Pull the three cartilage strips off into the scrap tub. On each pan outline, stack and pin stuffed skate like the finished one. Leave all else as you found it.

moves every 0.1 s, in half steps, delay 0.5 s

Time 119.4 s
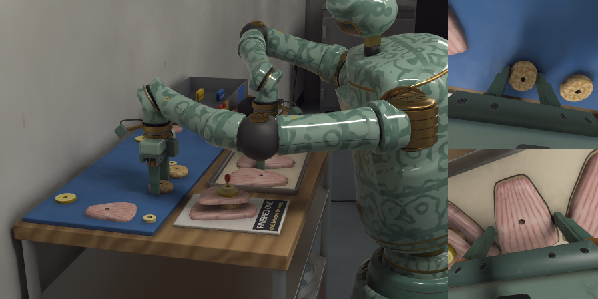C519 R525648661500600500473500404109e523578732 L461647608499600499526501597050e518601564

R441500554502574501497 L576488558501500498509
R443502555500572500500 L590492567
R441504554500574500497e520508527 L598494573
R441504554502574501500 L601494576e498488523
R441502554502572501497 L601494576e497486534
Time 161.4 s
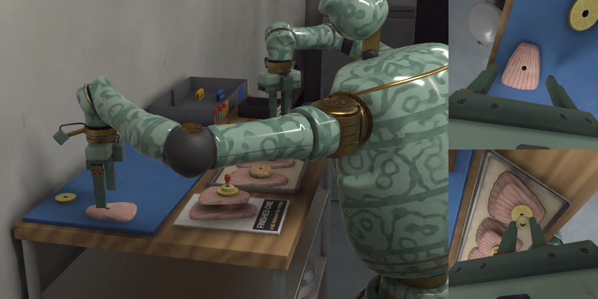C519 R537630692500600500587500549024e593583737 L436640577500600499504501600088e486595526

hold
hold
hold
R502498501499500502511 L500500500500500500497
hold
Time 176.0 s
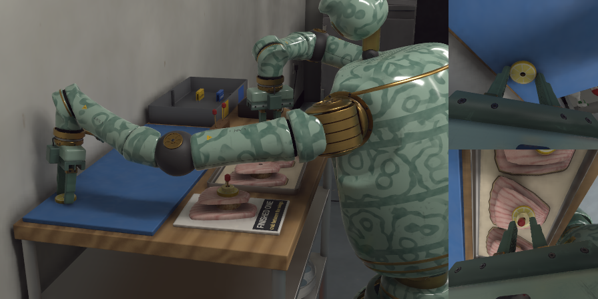C519 R528632660500600503597499525024e565583720 L409647596486599492550500413045e477609564

L502498501500500500497
L502498501500500500496
L501498498500500500508
L501500498
hold
hold
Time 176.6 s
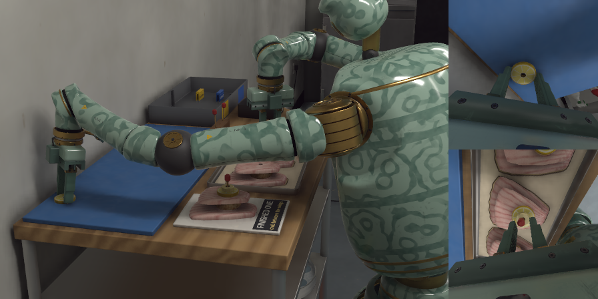C519 R528632660500600503597499525024e565583720 L409647596486599491550499414043e477609564

hold
L502500501500500500509
hold
L500500500500500500509
hold
hold
L503498499500500500509
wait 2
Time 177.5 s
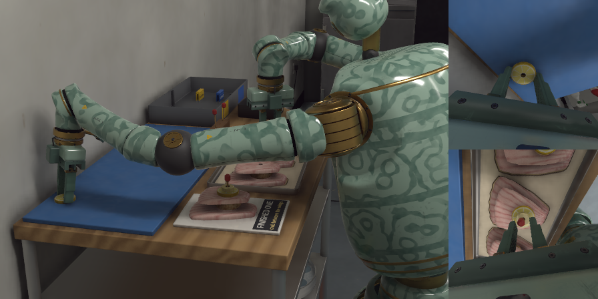C519 R528632660500600503597499525024e565583720 L409647596486599491550499414042e477609564

R501480498 L503480499
R499460502 L508460502500502500500
R495448515 L527454508500506500500
R487450532500500500503 L553464514500510500500
R474468554 L580478522500516500500
R465484574 L602486528501520498500
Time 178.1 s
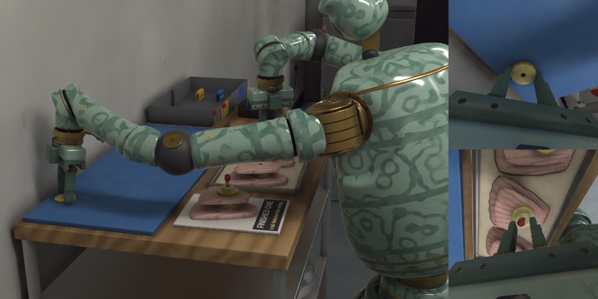C519 R528632660500600503597499525024e565583720 L409647596487599491550499414042e477609564

R457494595 L617490533499524497500
R448494610499500502500 L627490536499526497500e506476445
R446492614497500501500 L628492534500526496500e504466458
R445492616 L630492535500524496500
R444492618 L630490535500524496500
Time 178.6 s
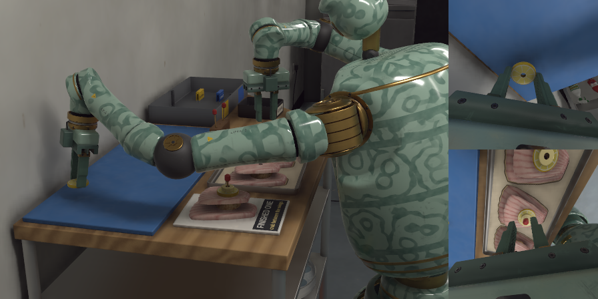C519 R525621667500600503597499525027e569576721 L419638599484598492544500410042e477609557

R446494618499500502500 L630490535500526496500
R452494606 L627490536499526497500
R456494594 L631490537499526497500
R467496571 L629490536501526498500
R478498547 L629490536501526498500e490462553
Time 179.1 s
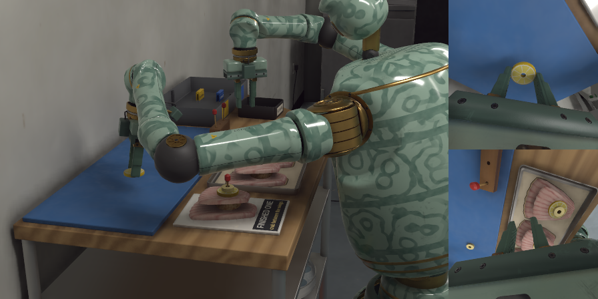C519 R512619695500600501597500525027e576574726 L450636608483598496523500403042e479605545

R490498522 L627488536499524497500e491458566
L630488535499524497500e494464583
L618490531501524498500
L602492528501522498500
L577494521501516498500
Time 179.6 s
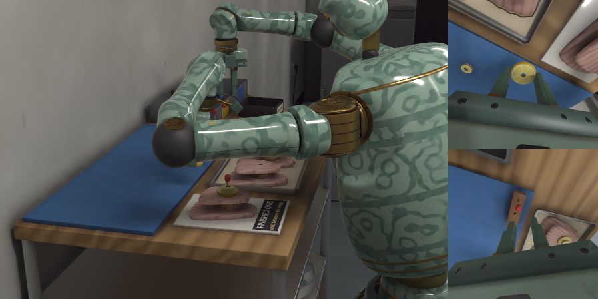C519 R501618722500600500597500525027e572574723 L483633618482598500500500400042e477598550

L553496514501510498500
L530498507
hold
hold
hold
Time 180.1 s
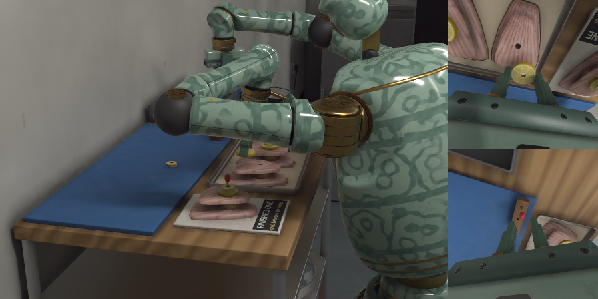C519 R499618725500600501597500525027e571574722 L514631627483598503478500402042e477589571

R498512499 L502508501
R498526499499502502500 L502518501
R496540498 L502528501
R498544499 L501532503499500497500
R499536497498500499500 L502526501
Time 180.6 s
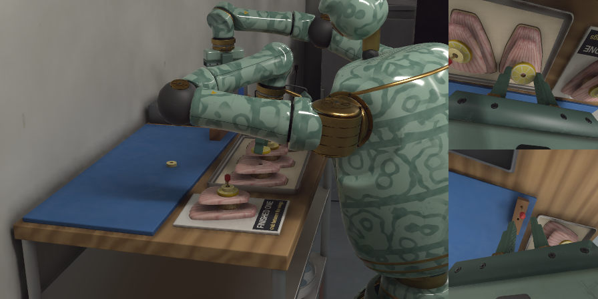C519 R499618724499600501597500525027e571574722 L521630629484599504474500403042e478587577

R501524498 L503518499
R501512498 L503508499
hold
hold
hold
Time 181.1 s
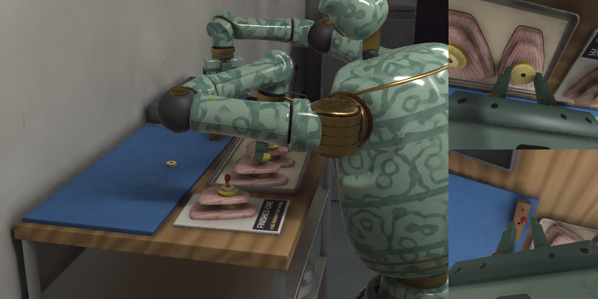C519 R498626724499600500597501524027e571578723 L521636629484599504474500403042e477591578

R501498498500500500496 L500500500502500501514
hold
R502498501502500501496 L501498498
R502498501
R503498499500500500496
R501498498
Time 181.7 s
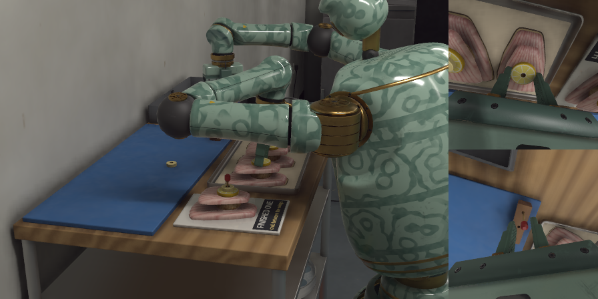C519 R498629724499600500597501525027e571580724 L521638629485599504474500403042e477594578

R500498500500500500496
hold
R501498498500500500497
hold
R501500498500500500497
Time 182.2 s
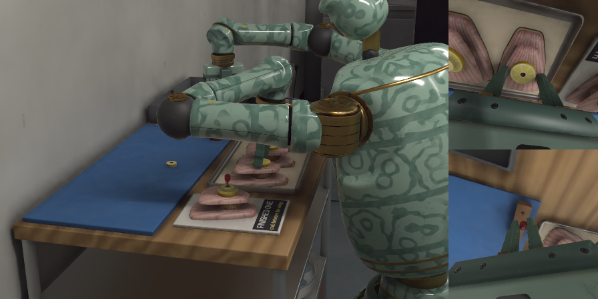C519 R498629724499600500597501525015e571580724 L521638629485599505474501403056e477594577

R502500501500500500497
hold
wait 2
R501478498 L500480500
R501456498 L495462502e503474499
R504434495 L476462509498500499500
